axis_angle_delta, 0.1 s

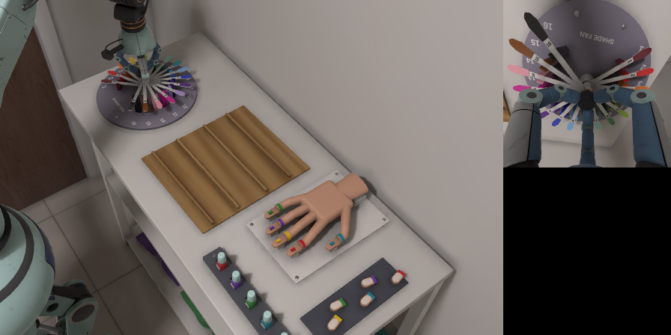R 474 310 873, 1 0 -100, 29 96 1, 23, tips 0 -20 132, 16 9 132, -16 11 132. Base. Camera 70 -758 1829, 37 52 -77, 82 -57 0

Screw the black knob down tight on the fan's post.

position: 0.0 -0.1 0.0; rotation: 0.00 0.00 -1.00 27.5; gripper: 0.8; thumb: 0.0 0.4 -0.2; index: -0.6 -0.3 -0.3; middle: 0.6 -0.5 -0.4
base: 0.0 0.0 0.0
